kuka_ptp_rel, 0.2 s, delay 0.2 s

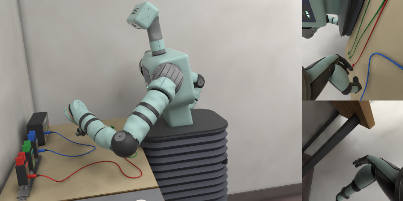R joints -55 19 -23 106 -85 -57 150, 64 -336 623, 31 -27 -91, 70 -58 42, 81, tips 13 -10 103, 18 89 104, 3 90 105. L joints 47 42 -39 112 113 -78 -72, 423 29 867, 41 -47 -78, 75 66 -1, 11, tips 14 -22 91, 14 -56 92, 6 -36 62. Torso joints 205. Base. Camera 346 1390 1358, -17 -95 -26, -98 19 -5

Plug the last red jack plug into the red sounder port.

R: PTP_REL {A1 -0.06, A2 0.01, A3 0.00, A4 0.10, A5 -0.01, A6 -0.01, A7 -0.02}
L: PTP_REL {A1 3.00, A2 -6.93, A3 -2.85, A4 -4.31, A5 0.20, A6 -2.49, A7 -1.91}
L: GRIP(11.3)
